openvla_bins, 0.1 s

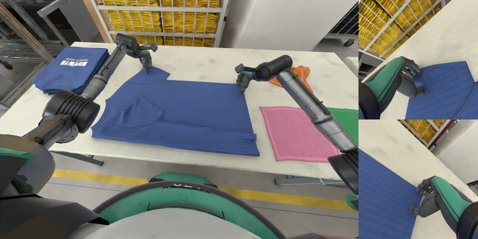R 308 -164 608, 1 49 87, 10 -87 49, 45, tips 15 17 125, 21 77 125, 4 77 125, -12 77 122, -28 79 109. L -180 -297 692, 1 50 87, -9 87 -49, 44, tips 15 -17 124, 21 -77 125, 4 -77 125, -12 -77 122, -28 -79 109. Base. Head 6 53. Camera 1272, -1 -50 -87

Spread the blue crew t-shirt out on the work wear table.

128 129 129 128 128 128 119 128 128 128 128 128 128 128 128 128 128 128 128 128 128 128 128 129 129 128 128 128 118 128 128 128 128 128 128 128 128 128 128 128 128 128 128 128 128 128 128 128 128
